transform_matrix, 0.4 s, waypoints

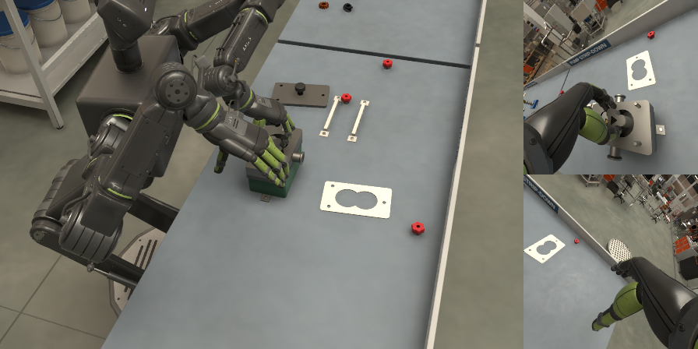R 379 -356 355, 0 0 -100, 100 0 0, 96, tips 15 -12 123, 21 106 124, 4 106 125, -13 107 122, -28 104 102. L 363 -49 141, 1 1 -100, -94 -34 -1, 34, tips 14 -22 124, 24 -69 125, 6 -72 125, -10 -43 56, -22 -42 50. Base. Camera 565 -1064 1092, -16 68 -72, 98 16 -7
right matrix: 0.000 1.000 -0.002 0.379 1.000 0.000 0.001 -0.356 0.001 -0.002 -1.000 0.355; gripper: 0.096; thumb: 0.015 -0.012 0.123; index: 0.021 0.106 0.124; middle: 0.004 0.106 0.125; ring: -0.013 0.107 0.122; little: -0.028 0.104 0.102
left matrix: 0.338 -0.941 0.007 0.363 -0.941 -0.338 0.014 -0.049 -0.011 -0.011 -1.000 0.141; gripper: 0.034; thumb: 0.014 -0.022 0.124; index: 0.024 -0.069 0.125; middle: 0.006 -0.072 0.125; ring: -0.010 -0.043 0.056; little: -0.022 -0.042 0.050
base: 0.000 0.000 0.000

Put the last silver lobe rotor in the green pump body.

right matrix: 0.000 1.000 -0.002 0.379 1.000 0.000 0.000 -0.356 0.000 -0.002 -1.000 0.355
left matrix: 0.301 -0.954 0.007 0.365 -0.953 -0.301 0.032 -0.049 -0.028 -0.016 -0.999 0.131; gripper: 0.019; thumb: 0.015 -0.043 0.119; index: 0.022 -0.059 0.122; middle: 0.006 -0.062 0.122; ring: -0.011 -0.042 0.056; little: -0.021 -0.041 0.051
